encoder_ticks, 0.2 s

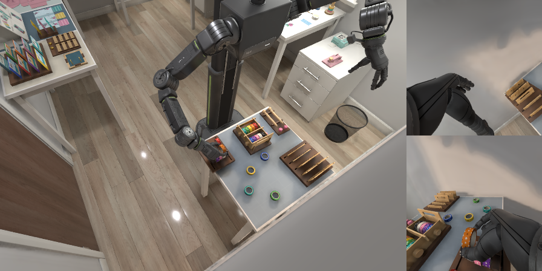R joints -23 52 17 94 107 -59 -9, 391 -380 94, -8 74 -66, 100 3 -8, 23, tips 13 15 104, 13 63 105, 5 38 52, -8 35 47, -18 35 43. L joints 133 30 -115 97 93 -67 65, 560 91 437, 0 0 -100, -100 0 0, 81, tips 13 10 103, 18 -89 104, 3 -90 105, -11 -90 102, -24 -88 86. Torso joints 780. Base. Camera 759 -722 986, -45 29 -84, 53 85 1
1784,2645,2246,3114,3271,1382,1943,23,13,15,104,13,63,105,5,38,52,-8,35,47,-18,35,43,3558,2384,737,3147,3103,1283,2793,81,13,10,103,18,-89,104,3,-90,105,-11,-90,102,-24,-88,86,780,0,0,2048

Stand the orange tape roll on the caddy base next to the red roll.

1691,2515,2355,3072,3390,1306,1798,8,14,30,102,15,49,103,5,38,52,-8,34,48,-18,35,43,3557,2382,737,3145,3102,1284,2793,81,13,10,103,18,-89,104,3,-90,105,-11,-90,102,-24,-88,86,780,0,0,2048
